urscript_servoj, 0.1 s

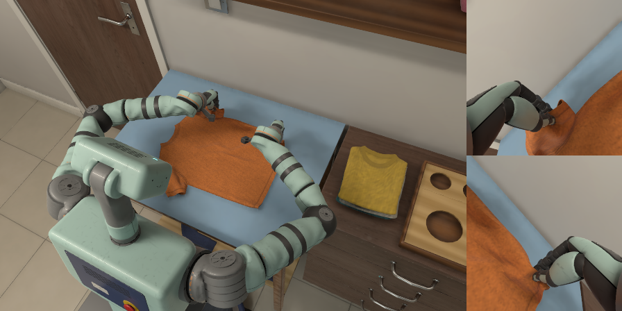R joints 72 45 -53 95 56 -85 85, 655 -120 48, 17 1 -98, 98 5 17, 0, tips 12 33 105, 18 42 106, 3 40 106. L joints 83 49 -62 95 64 -88 96, 661 127 86, 18 1 -98, -98 -6 -18, 0, tips 13 -34 104, 18 -44 106, 3 -39 104. Torso joints 160. Base. Camera -55 -434 1125, 45 32 -83, 46 -88 -10
servoj([1.2639, 0.7829, -0.9282, 1.6553, 0.9855, -1.4780, 1.4877]) # right
rq_move(255) # right
set_thumb([0.012, 0.033, 0.105]) # right
set_index([0.018, 0.042, 0.106]) # right
set_middle([0.003, 0.040, 0.106]) # right
servoj([1.4464, 0.8530, -1.0808, 1.6601, 1.1102, -1.5439, 1.6840]) # left
rq_move(255) # left
set_thumb([0.013, -0.034, 0.104]) # left
set_index([0.018, -0.044, 0.106]) # left
set_middle([0.003, -0.039, 0.104]) # left
set_torso([0.160])
set_base([0.000, 0.000, 0.0000])

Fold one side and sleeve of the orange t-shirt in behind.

servoj([1.2500, 0.7929, -0.9259, 1.6888, 0.9628, -1.4828, 1.5093]) # right
set_thumb([0.018, 0.071, 0.082]) # right
set_index([0.014, 0.017, 0.090]) # right
set_middle([0.005, 0.026, 0.097]) # right
servoj([1.4483, 0.8788, -1.0974, 1.7237, 1.1102, -1.5683, 1.7353]) # left
set_thumb([0.018, -0.070, 0.082]) # left
set_index([0.015, -0.018, 0.091]) # left
set_middle([0.005, -0.030, 0.098]) # left
set_base([0.000, 0.000, -0.0002])
